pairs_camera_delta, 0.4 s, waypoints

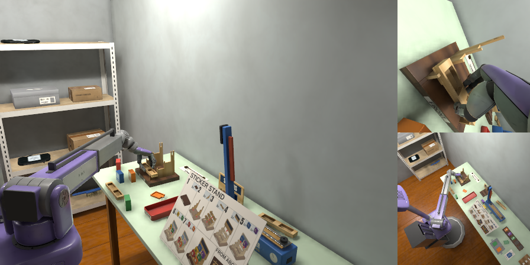R -284 202 1726, 27 96 -7, 81 -19 56, 31, tips 14 23 122, 21 69 123, 4 68 123, -13 63 120, -28 65 108. Base. Camera 797, 1 -95 -31

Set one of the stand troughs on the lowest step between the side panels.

position x=+0 y=+0 z=+0 rotation rx=+0.0 ry=-0.1 rz=+0.1 grip=+5 thumb thumb_x=+0 thumb_y=-3 thumb_z=+0 index index_x=+0 index_y=+3 index_z=+0 middle middle_x=+0 middle_y=+3 middle_z=+0 ring ring_x=+0 ring_y=+4 ring_z=+0 little little_x=+0 little_y=+2 little_z=+0 | base forward=+0 left=+0 turn_left=+0.0
